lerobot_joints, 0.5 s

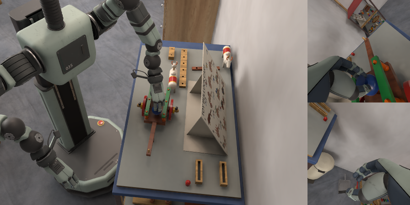R joints 139 79 45 124 55 16 -56, 470 -334 184, 8 0 -100, 99 9 8, 24, tips 13 21 105, 20 57 105, 6 58 105, -8 34 55. L joints 142 -9 -11 128 -35 20 -37, 458 136 142, 7 1 -100, -82 57 -5, 14, tips 13 -23 104, 20 -48 105, 5 -52 105, -8 -35 50. Torso joints 736. Base. Camera 963 -479 1171, -40 48 -78, 75 66 2
{"right_j1.pos": 139.3, "right_j2.pos": 78.9, "right_j3.pos": 45.2, "right_j4.pos": 124.0, "right_j5.pos": 54.9, "right_j6.pos": 16.1, "right_j7.pos": -55.8, "right_grip.pos": 30, "right_thumb_x.pos": 12.6, "right_thumb_y.pos": 20.8, "right_thumb_z.pos": 104.6, "right_index_x.pos": 19.5, "right_index_y.pos": 57.3, "right_index_z.pos": 105.3, "right_middle_x.pos": 5.8, "right_middle_y.pos": 58.1, "right_middle_z.pos": 105.0, "right_ring_x.pos": -8.5, "right_ring_y.pos": 33.7, "right_ring_z.pos": 55.0, "left_j1.pos": 141.7, "left_j2.pos": -8.7, "left_j3.pos": -11.2, "left_j4.pos": 128.5, "left_j5.pos": -35.4, "left_j6.pos": 20.3, "left_j7.pos": -37.3, "left_grip.pos": 18, "left_thumb_x.pos": 12.7, "left_thumb_y.pos": -22.9, "left_thumb_z.pos": 104.5, "left_index_x.pos": 20.4, "left_index_y.pos": -48.0, "left_index_z.pos": 105.2, "left_middle_x.pos": 5.2, "left_middle_y.pos": -51.6, "left_middle_z.pos": 105.0, "left_ring_x.pos": -8.1, "left_ring_y.pos": -35.1, "left_ring_z.pos": 50.3, "t1.pos": 736.4, "forward.pos": 0.0, "left.pos": 0.0, "turn_left.pos": 0.0}

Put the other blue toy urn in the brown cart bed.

{"right_j1.pos": 139.3, "right_j2.pos": 78.9, "right_j3.pos": 45.2, "right_j4.pos": 124.0, "right_j5.pos": 54.9, "right_j6.pos": 16.2, "right_j7.pos": -55.8, "right_grip.pos": 30, "right_thumb_x.pos": 12.6, "right_thumb_y.pos": 20.9, "right_thumb_z.pos": 104.6, "right_index_x.pos": 19.5, "right_index_y.pos": 57.4, "right_index_z.pos": 105.2, "right_middle_x.pos": 5.7, "right_middle_y.pos": 58.2, "right_middle_z.pos": 104.9, "right_ring_x.pos": -8.5, "right_ring_y.pos": 33.6, "right_ring_z.pos": 54.9, "left_j1.pos": 140.0, "left_j2.pos": -8.7, "left_j3.pos": -11.3, "left_j4.pos": 128.7, "left_j5.pos": -35.1, "left_j6.pos": 22.1, "left_j7.pos": -38.9, "left_grip.pos": 0, "left_thumb_x.pos": 13.2, "left_thumb_y.pos": -27.7, "left_thumb_z.pos": 103.6, "left_index_x.pos": 19.4, "left_index_y.pos": -45.6, "left_index_z.pos": 104.8, "left_middle_x.pos": 4.9, "left_middle_y.pos": -47.9, "left_middle_z.pos": 104.1, "left_ring_x.pos": -8.1, "left_ring_y.pos": -35.1, "left_ring_z.pos": 50.2, "t1.pos": 736.4, "forward.pos": -0.1, "left.pos": -0.1, "turn_left.pos": 0.0}
